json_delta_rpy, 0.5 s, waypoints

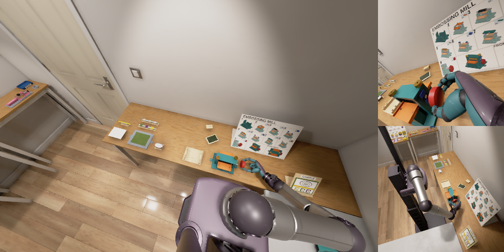R 392 -132 888, -1 91 -42, 100 2 0, 44, tips 15 17 124, 24 78 125, 5 76 125, -10 43 56, -22 41 51. Base. Camera 9 171 1816, 53 16 -83, 28 -96 0

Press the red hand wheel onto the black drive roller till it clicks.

{"arm": {"position": {"x": -0.8, "y": 0.5, "z": -33.7}, "rotation": {"roll": 2.6, "pitch": 0.3, "yaw": -1.0}, "grip": 0.31, "thumb": {"thumb_x": 2.6, "thumb_y": 28.4, "thumb_z": -7.2}, "index": {"index_x": -1.3, "index_y": -15.7, "index_z": -3.0}, "middle": {"middle_x": 0.1, "middle_y": -11.0, "middle_z": -3.0}, "ring": {"ring_x": -0.1, "ring_y": 0.3, "ring_z": -0.3}, "little": {"little_x": 0.4, "little_y": 0.0, "little_z": 0.0}}, "base": {"forward": 0.0, "left": 0.1, "turn_left": 0.0}}
